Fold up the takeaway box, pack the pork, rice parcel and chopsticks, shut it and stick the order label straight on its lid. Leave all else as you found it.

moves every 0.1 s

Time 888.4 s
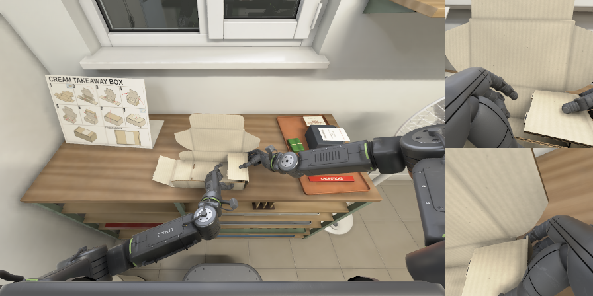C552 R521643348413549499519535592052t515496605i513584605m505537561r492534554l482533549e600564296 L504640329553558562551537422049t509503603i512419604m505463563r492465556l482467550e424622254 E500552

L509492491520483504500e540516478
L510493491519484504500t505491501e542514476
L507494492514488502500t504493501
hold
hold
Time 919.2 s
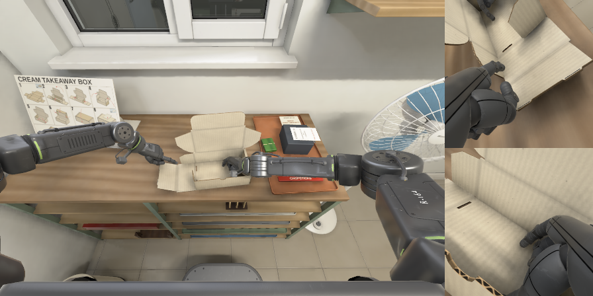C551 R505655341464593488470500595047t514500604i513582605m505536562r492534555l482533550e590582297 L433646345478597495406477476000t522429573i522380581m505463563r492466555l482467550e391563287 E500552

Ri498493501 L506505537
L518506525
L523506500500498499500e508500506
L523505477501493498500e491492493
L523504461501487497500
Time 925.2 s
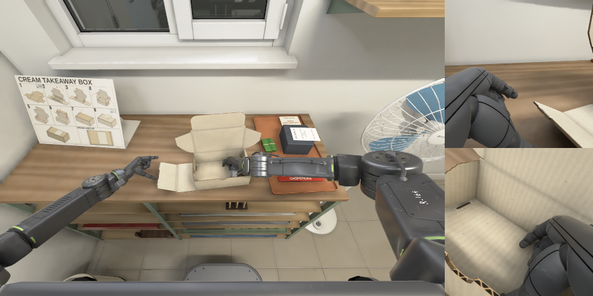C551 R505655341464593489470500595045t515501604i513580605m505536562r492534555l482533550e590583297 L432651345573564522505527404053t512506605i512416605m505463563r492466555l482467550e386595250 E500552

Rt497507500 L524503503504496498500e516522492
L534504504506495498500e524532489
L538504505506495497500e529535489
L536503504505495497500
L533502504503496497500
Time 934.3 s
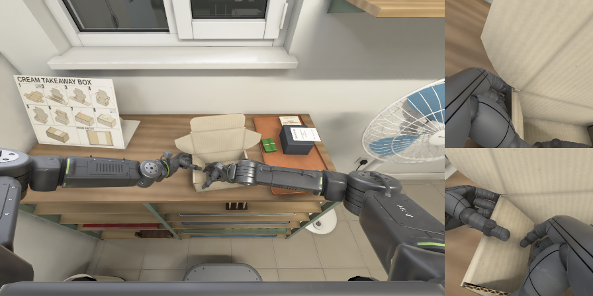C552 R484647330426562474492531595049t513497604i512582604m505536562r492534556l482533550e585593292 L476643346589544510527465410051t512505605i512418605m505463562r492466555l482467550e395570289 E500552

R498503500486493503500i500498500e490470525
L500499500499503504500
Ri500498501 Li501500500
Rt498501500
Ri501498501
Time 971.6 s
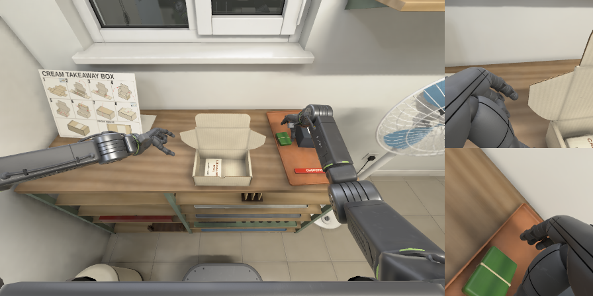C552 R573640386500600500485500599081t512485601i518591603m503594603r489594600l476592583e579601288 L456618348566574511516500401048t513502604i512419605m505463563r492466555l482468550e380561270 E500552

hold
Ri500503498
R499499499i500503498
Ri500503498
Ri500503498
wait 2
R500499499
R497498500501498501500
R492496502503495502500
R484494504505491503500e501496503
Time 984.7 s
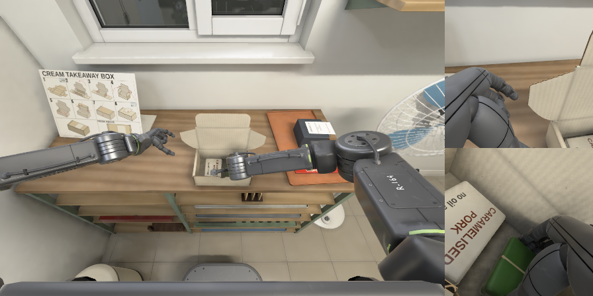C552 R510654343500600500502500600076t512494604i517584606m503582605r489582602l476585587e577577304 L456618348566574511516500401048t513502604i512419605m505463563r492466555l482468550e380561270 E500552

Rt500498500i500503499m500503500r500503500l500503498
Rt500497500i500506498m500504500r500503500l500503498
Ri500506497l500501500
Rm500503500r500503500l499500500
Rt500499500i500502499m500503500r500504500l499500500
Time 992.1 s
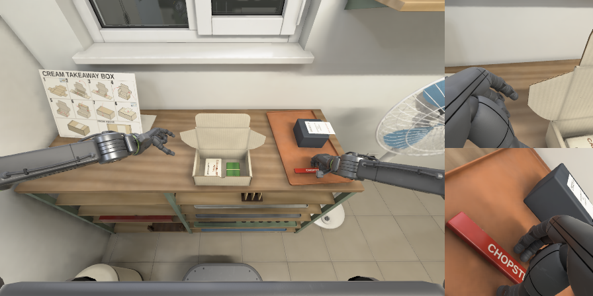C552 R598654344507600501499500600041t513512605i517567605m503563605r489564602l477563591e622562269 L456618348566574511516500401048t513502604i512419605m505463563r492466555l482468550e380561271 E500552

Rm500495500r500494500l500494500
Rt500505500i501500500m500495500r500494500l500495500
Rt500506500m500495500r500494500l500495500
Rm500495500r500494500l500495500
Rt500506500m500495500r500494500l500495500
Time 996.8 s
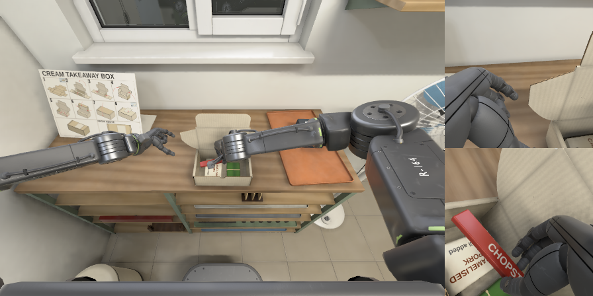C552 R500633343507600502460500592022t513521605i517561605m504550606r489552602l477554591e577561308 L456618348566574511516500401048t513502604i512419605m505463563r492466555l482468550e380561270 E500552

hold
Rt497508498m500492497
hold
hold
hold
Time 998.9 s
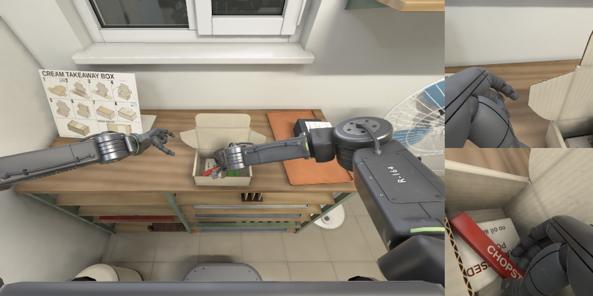C552 R499649345506600503451500587022t512521604i517561605m504550606r489552602l477554591e574570307 L456618348566574511516500401048t513502604i512419605m505463563r492466555l482468550e380561270 E500552

hold
hold
Rt499506499m500493497
Rt499502500m500498499
Rt500499500i500501500m500501500r500501500
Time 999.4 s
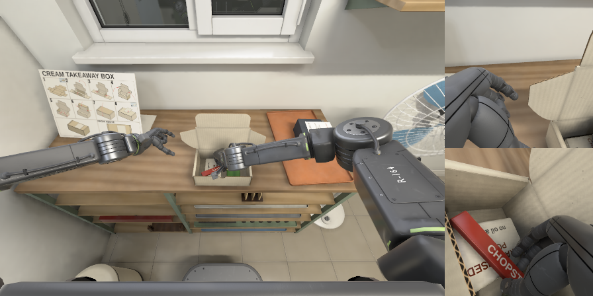C552 R499649345506600503451500587023t512520605i517561605m503551606r489552602l477554591e574570307 L456618348566574511516500401048t513502604i512419605m505463563r492466555l482468550e380561270 E500552

Rt500499500i500502500r500502500l500502500
Rt500498500i500503500m500502500r500503500l500503500
Rt500498500i500503500m500502500r500503500l500504500
Rt500496500i500504500m500504500r500504500l500504500
Rt500497500
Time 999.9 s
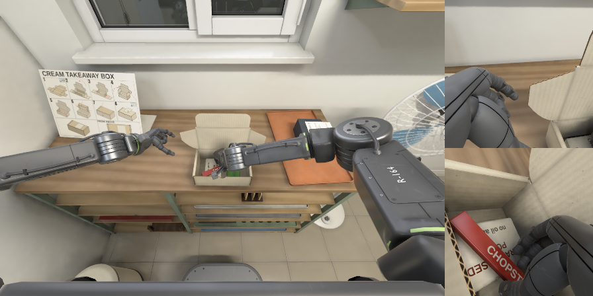C552 R499649345506600503451500587031t512516605i517565605m503555606r489556602l477558591e574570307 L456618348566574511516500401048t513502604i512419605m505463563r492466555l482468550e380561270 E500552

hold
Rt500500499i500499500m500505499r500505500l500505500
Rm500506499
Rt500501500i500497500
R501497499
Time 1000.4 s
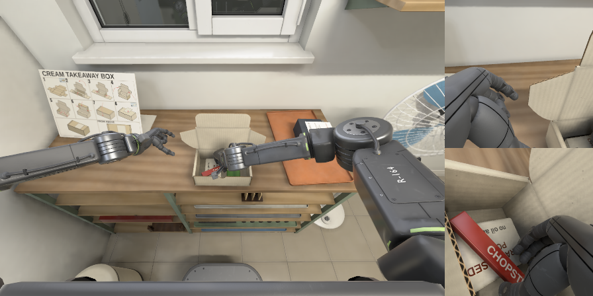C552 R499649345506600503451500587034t512516604i517564605m503561605r489562602l477563592e574570307 L456618348566574511516500401048t513502604i512419605m505463563r492466555l482468550e380561270 E500552

R501488499
R501476499i500498500e503483503
R501463499e505474504
R501453497
R500451487
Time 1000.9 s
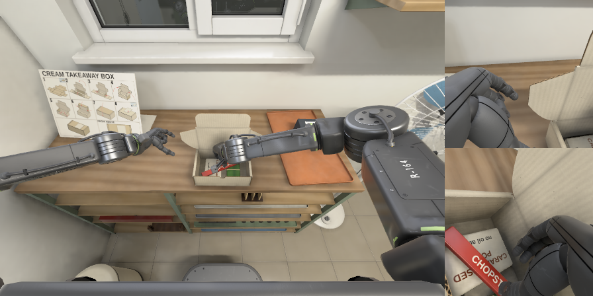C552 R499638345506600504451500587033t512516605i517562605m503562605r489562602l477563591e576564308 L456618348566574511516500401048t513502604i512419605m505463563r492466555l482468550e380561270 E500552

R500455478
R501468478
hold
R501493493
hold
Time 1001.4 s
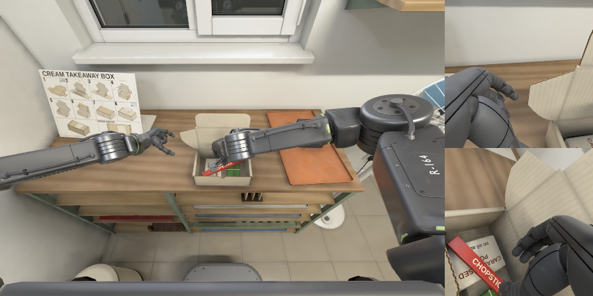C552 R499628339506600504451500587033t512516605i517562605m503562605r489562602l477563591e579557308 L456618348566574511516500401048t513502604i512419605m505463563r492466555l482468550e380561270 E500552

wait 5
Lt500502500i500497500
Lt500505500i500494500
Lt500507499i500493499
Lt500506499
hold
hold
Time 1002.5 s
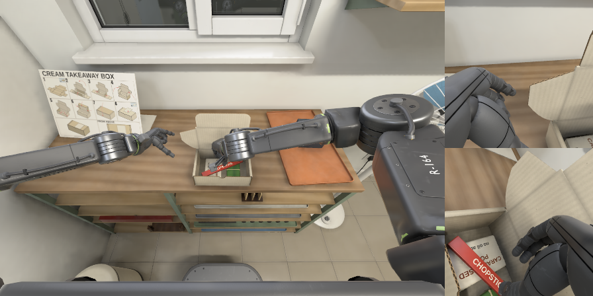C552 R499628339506600503451500587033t512516605i517562605m503562605r489562602l477563591e579557308 L456618348566574511516500401060t512510603i512411604m505463563r492466555l482468550e380561270 E500552

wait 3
Ri500501500
Rt500495501i499507502m500492496r500497499
Rt500485501i498517501m501480483r501482490l502489498
Rt500478500i496522499m501478470r502472472l505474486
Rt501479498i497519497m501485466r502478463l505470468
Rm501494476r501490466l502481465
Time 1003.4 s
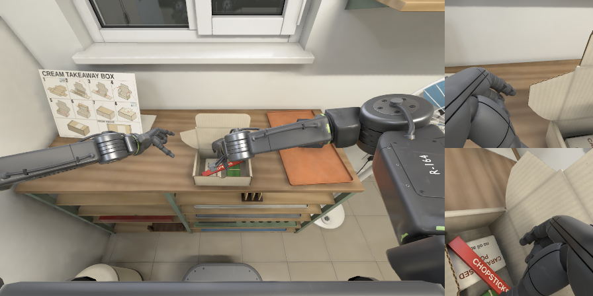C552 R499628339506600503451500587056t512493604i514587605m505537570r491533569l482533569e579557308 L456618348566574511516500401060t512510603i512411604m505463563r492466555l482468550e380561270 E500552

Rm501499489l501495475
Rt500497499m500499495l500502490
Rm500500498r500501497l500501496
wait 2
Rl501500499
R503491500501501503500t500510501i499490501 L503503490500502500500t500489501i500505501
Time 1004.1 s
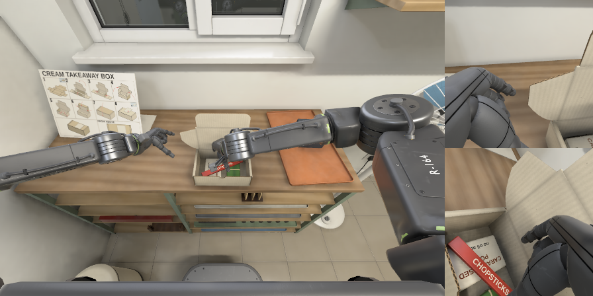C552 R499628339506600503451500587061t513489603i513589604m505537563r491534555l482533551e579557308 L456618348566574511516500401060t512510603i512411604m505463563r492466555l482468550e380561270 E500552

R506477501503504510500t500516501i499485501e519494493 L507510475500505500500t500484501i500511501
R508464502505506516500t500515501i500485501e530494488 L512517462500507500500t500485501i500511501
R510456502506508520500t500512500i500488500e536494484 L517521454500509500500t500487500i500512500
R511453502506509521500t500513500i500487500e534496483 L523522458500509500500t500487500i500513500
R511452503506509522500t500504500i500498500e534499481 L531521468500507500500t500487500i500512500
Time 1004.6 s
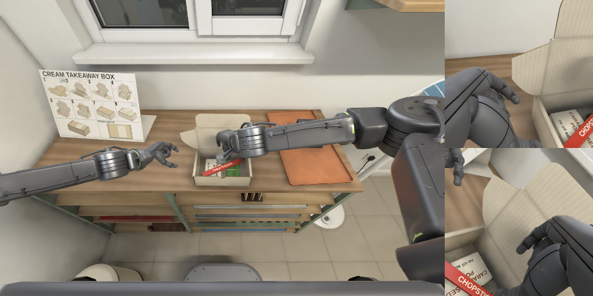C552 R501615340487599509459486590030t513510605i513567605m505537563r491534555l482533550e589555304 L461624335567574505507501400030t512489604i512429605m505463563r492466555l482468550e379565266 E500552

R511453504506509522500t500508499i500494499m500500498r500500499l500500498e531500481 L538519479500506500500t500490500i500512500
R511453504506509523500t500502500i500496500m500500499r500499500l500500499e530501480 L542518486499505500500t500498500i500505500m500500499
R511453504506509523500t500503500r500500501l500500501 L544516489500505500500t501484496i502519496m500500498r500500498l501499499
R511453503506509523500i500499500m500500501r500500501l500500501 L544516490500504500500t500499500i500504500m499500500r499500500l501500500
R509455507506508522500t500506499i500495499m500500499r500500499l500500499 L537513492500503500500t501493499i501508499m499500500
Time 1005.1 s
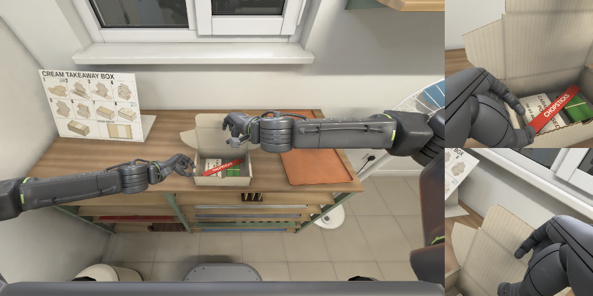C552 R504596342460590520477469592022t513515604i513562605m505537562r491534556l482533550e601555296 L476631329567574500500500400005t513474603i513448604m505463561r492466554l482467549e384574272 E500552

R506458516506508521500t499500500i500499500m500500501r501500500l501500500 L525508495t500505502i499494502m500500501r500500501l500500501
R501469528505507517500t500504500i500495500m500499500r500500499l500500499e502505498
R495484541t500499501i500502501m500500501r500500501l500500501e490504508
R492496540e485503512
R494501528t500499500e487501510 Lt500501500
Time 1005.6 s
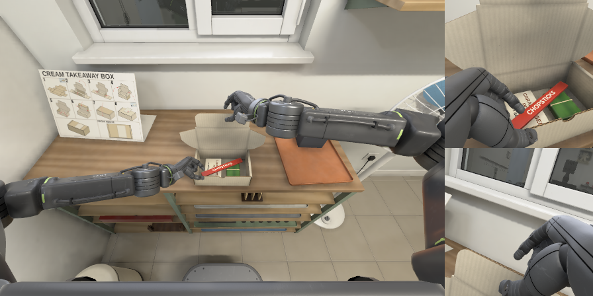C552 R504585354445579529492461592019t513518605i513561606m505536562r492534556l482533550e601557296 L482633328567574499499500400013t513478605i513442606m505463562r492466555l482467550e388578275 E500552

R497501514501500501500
hold
R500499500
hold
hold
hold
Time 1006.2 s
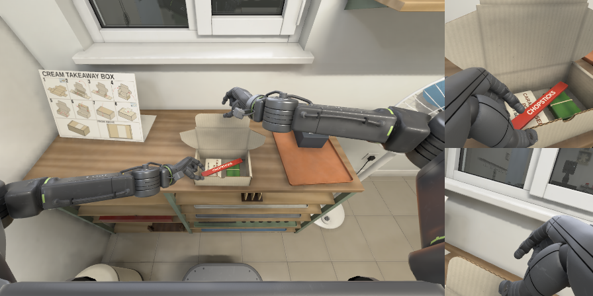C552 R503586358445578529492460591019t513517604i513561606m505537562r492534556l482533550e600557297 L482634328567574499499500400013t513479605i513442606m505463562r492466555l482467550e388578275 E500552

hold
R499500498
hold
hold
R500499499
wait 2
R501511499 L500508499
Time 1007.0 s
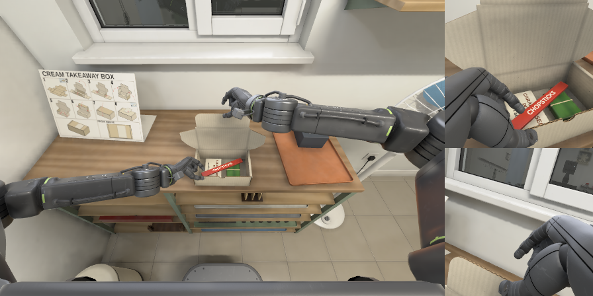C552 R503586357445578529492460591019t513517604i513561606m505537562r492534556l482533550e600557297 L482634328567574499499500400013t513479605i513442606m505463562r492466555l482467550e388578275 E500552

R501522500 L500516499
R501532500 L501523499
R501533501 L501524499
R501525500 L501517499
hold
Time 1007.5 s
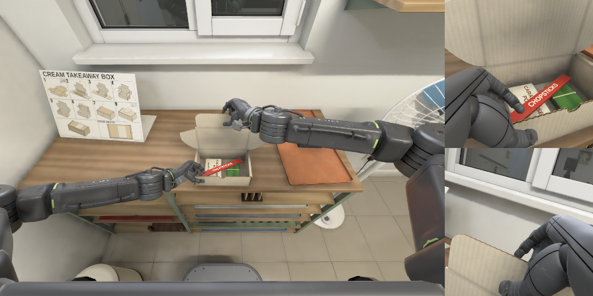C551 R503595358445578530492459591019t513517604i513561606m505537562r492534555l482533550e599564297 L482640329567575500498501400013t513479605i513442606m505463562r491467555l482467550e389582275 E500552

hold
hold
L501509500r501500500
hold
Rt500503500i500496500 Lt500496500i500504500
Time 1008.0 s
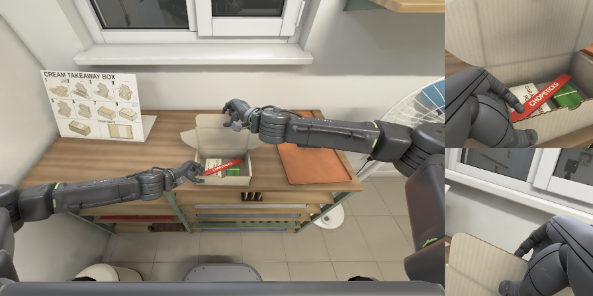C551 R503595359446579530491459591019t513517604i513561606m505537562r492534555l482533550e599564298 L482640329565576501498503400013t513479605i513442606m505463562r491467555l482467550e390582277 E500552

Rt500505500i500494500 Lt500494500i500506500
Rt500505500i500493500 Li501507500
Rt500505500i500493500 Lt500495500i501507500
Rt500504500i500493500 Lt500495500i501507500
Rt500504500i501493500 Lt500495500i501507500
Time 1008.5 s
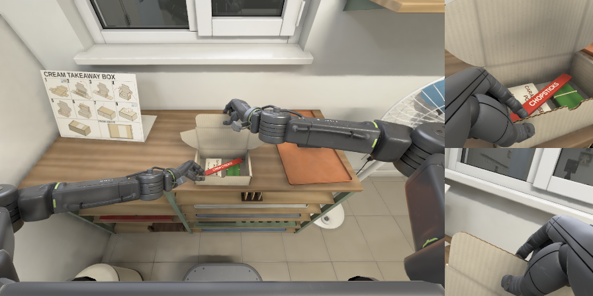C551 R503595359446579530491459591008t513524604i513552606m505537562r492534555l482533550e599564298 L482640329565576501498503400000t513471605i514452606m505463562r491467555l482467550e390582277 E500552

Rt500504500i500497499 Lt500495500i501507499
Rt500504500i500498499 Lt500495500i500502499
Rt500504500 Lt500494500
Rt500505500 Lt500494498i501510497r501499500
Rt500505500 Lt501486493i503518493m500500497r501499498l500500498
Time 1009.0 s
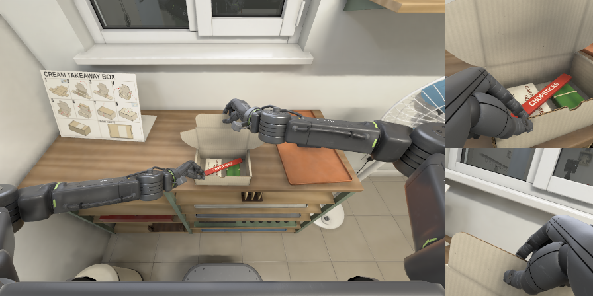C551 R503595359446579530491459591001t513531605i513552606m505537562r492534555l482533550e599564298 L482640329565576501498503400000t513466605i514455606m505463562r491466555l482467550e390582277 E500552

Rt500505500 Lt502479489i505525488r501500497l501500498
Rt499505500 Li505525488l501500498
Rt500501499i501496499r500500501 Lm500500497r501500497l501500498
Rt501507497i502489497m500500499r500500499l500500499
Rt502514493i503481493m500500497r500500498l500500498 Lm500500497l500500498
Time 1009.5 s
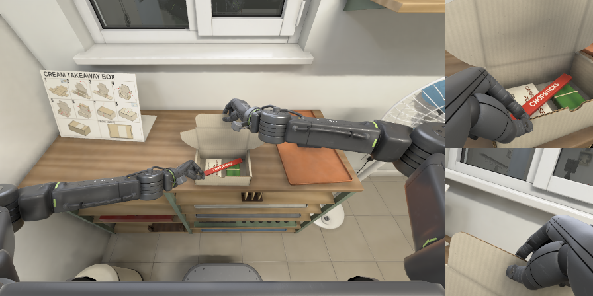C551 R503595359446579530491459591000t513537603i513550606m505537562r492534553l482533549e599564298 L482640329565576501498503400000t513467604i514458605m505463557r491466553l482467547e390582276 E500552

Rt502518491i504477489r500500498l501501498
Ri504479490m500500497r500500498l501501498 Lm500500498r501500498l500500498
Ri504479490m500500497r500501498l500501498
Lm500500498l501499498
R500508502500500503500m500500497r500501498l500500498
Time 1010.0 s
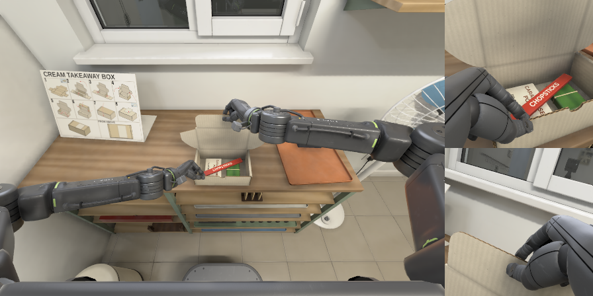C551 R503596359446579530491459591000t514538603i514547605m505537557r492536550l483535546e599564298 L482640329565576500498502400000t513467605i514458605m505463555r491466552l482466545e390582276 E500552

R500508507506500503500l500500498e500514497
R501509512513500504500e499523495 Lm500499498r501500498l500499499
R501510516517501504500m500500498r500500498l499500498
R501512518518501504500
R500513517518501504500
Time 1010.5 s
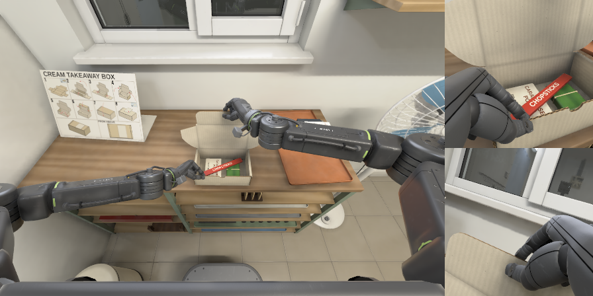C551 R503596364444571543491443582000t515537603i514547605m505537554r492537548l482536544e599569296 L482640329565576500498502400000t513467605i514458605m505462552r491466552l482465544e389582276 E500552

R500515514519501505500m500501498
R500516508521501505500
R500516503522501505500e492548482
R500516500523500505500e491547480
R500514498523500506500e489545479
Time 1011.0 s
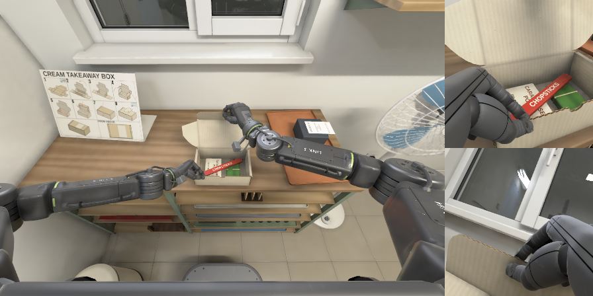C551 R503599367443555562492422562000t515537603i514547605m505538553r492536547l482535543e596584292 L482640329565576500498502400000t513467605i514458605m505462552r491466552l482465544e389582276 E500552

R500514498524499506500e487542479
R500514497524499506500
R501515497524498505500
R501517496522497505500
R500521495517494505500t501519491i503482491
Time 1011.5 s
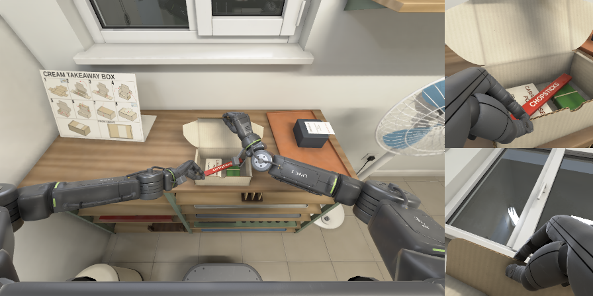C551 R503604366441531575494406534000t514536603i514546605m505538553r492536547l482535543e592597285 L482640329565576500498502400000t513468605i514458605m505462552r491466552l482465544e390582276 E500552

R500524494511492504500
R501526494506491504500
R501526495503491503500
R501526496501491503500
R501524497500492502500t505519491
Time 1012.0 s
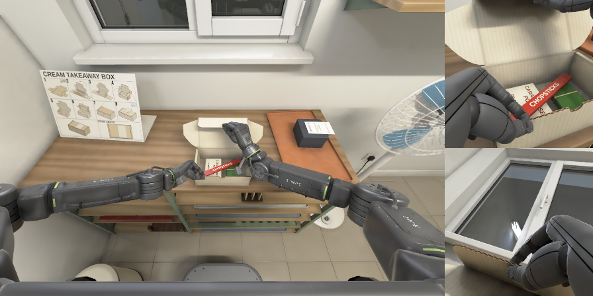C551 R503613364434524571494404527000t512536603i515546605m505538553r492536547l483535541e589599285 L482640329565576500498502400000t513468605i514458605m505462552r491466551l482465544e389582276 E500552

R501522500499493502500
R501517501e494496508
R501505496500497501500t506521490
R500492489500500500500
R500483483500502500500 Lr501500498l500499499
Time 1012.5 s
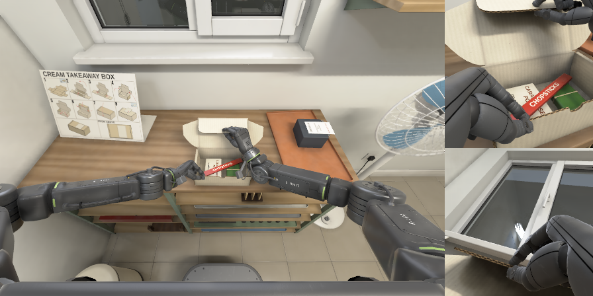C551 R503616362432524570494404527000t512535604i515546605m505538553r492536547l482535542e588599286 L482640329565576500498502400000t513468605i514458605m505462552r491466551l482465544e389582276 E500552

R500478480500503500500
R500476479500503501500
R499474479500504501500t507522489i502484492
R499473479500505501500
R499474480500505501500i502485493
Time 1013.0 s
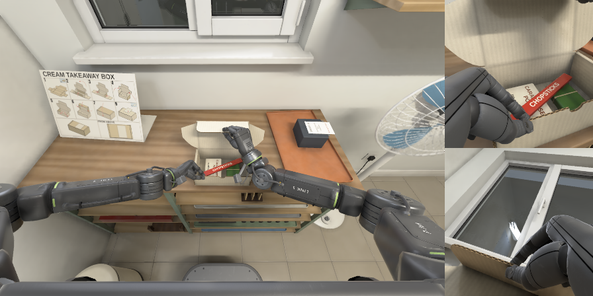C551 R503607354437524574495404528000t513535604i514545604m505538553r492536547l482535543e594599281 L482640329565576500498502400000t513468605i514458605m505462552r491466551l481464543e389582276 E500552

R499480485
hold
hold
hold
hold
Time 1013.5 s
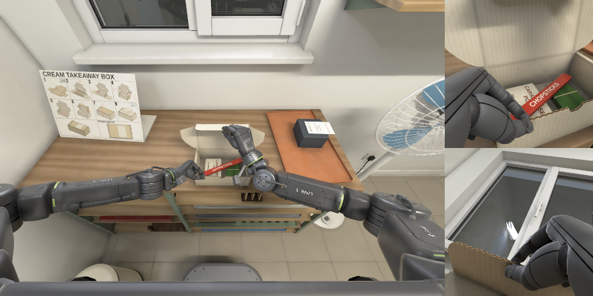C551 R503603351439524575496404528000t514535604i515545604m505538553r492536547l482535543e596599279 L482640329565576500498502400000t513468605i514458605m505462552r491466551l481464543e389582276 E500552

hold
Rt503512496i501492497 Lt501488496i502512495r500500499
Rt499500500i500499500 Lt500501500i500501500r500500499
Rt500499500i500501500 Li500499500r501500500
Rt500499500i500501500 Lt500501500i500499500r501500500
Rt501499499i500502499 Lt500501500i500498500
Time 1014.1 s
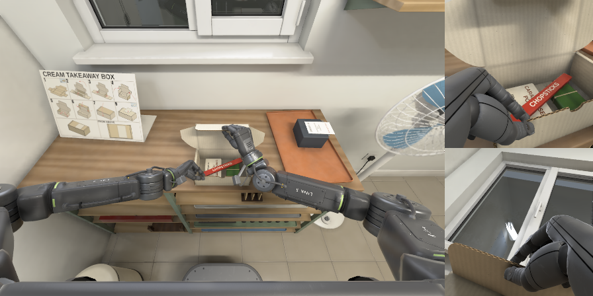C551 R503603351438524575496404527000t514533604i514547605m505538553r492536547l481535543e596599279 L482640329565576500498502400000t513470605i514457605m505462552r491466551l481464543e389582276 E500552

Rt501498500i500503500 Lt500502499i500497500
Rt500489500i499509500m500499504r500498502l500500501 Lt500508499i498485500m500501504r501500502l501502502
Rt499486500i499512501m500499503r500499502l501498505 Lt499514499i498478498m500502506l500501502
Rm500498506r500498505 Lt500511500i499482497m500501507r501500503l501502504
Rt499494500i499505500m500499506r500500504l501498504 Lt500505500i500492499r501500503l500501503
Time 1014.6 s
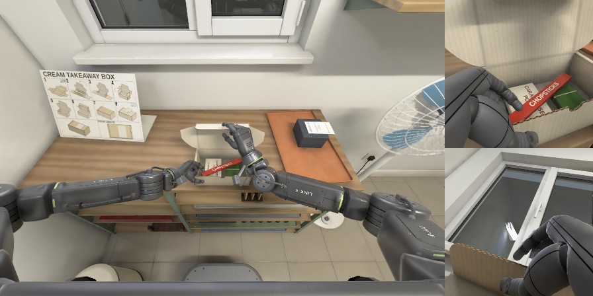C551 R503603351438524575497404527016t513519604i513559605m505536558r492534551l482533547e595599279 L482640329565576501498502400019t513482604i513438604m505464559r491466553l482467546e389582276 E500552

Ri499502500m500500505r500500502l500499502 Li500500501m500499504r501500504
Rm500501503r500500502 Lr501500504l500500501
R500499495500501500500l500500501 Lm500500502r501499504l501500501
R500496484m500500501r500500502l500500501 Ll501500501
R506495476496500501500r500500502 L501504499l500500501
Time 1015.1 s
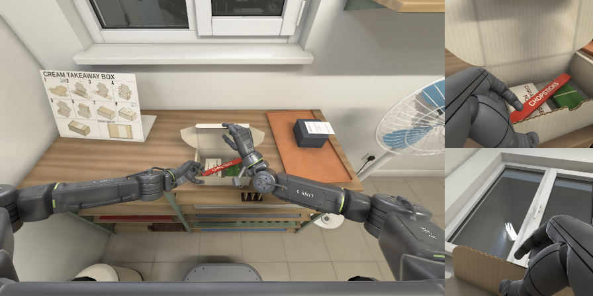C551 R503602349439524575497404528018t513518604i513561605m505536562r492534554l482532549e596600279 L482640329565576501498502400018t513482604i513439605m505464562r491468555l482467548e389582276 E500552

R516497474490500501500l500500501 L502497499r501498503l500500501
R527500478484500502500e531485480 L501489499498499498500r501497503l500500502
R535503483479500502500e535477480 L500481499498498497500
R539503486477500503500 L492476500499496497500r500499500
R540504487476500503500 L479476502500493495500r499501498
